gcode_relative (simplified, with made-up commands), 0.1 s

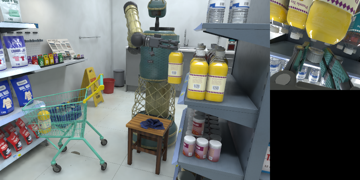R 807 353 1124, -9 99 -9, -100 -9 0, 40. Base. Camera 1943 591 1195, -88 -37 -29, -40 92 2

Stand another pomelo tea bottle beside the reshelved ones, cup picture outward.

G91 G1 X-0.4 Y6.8 Z-0.7 A-0.4 B-0.3 C-0.2 S0.3
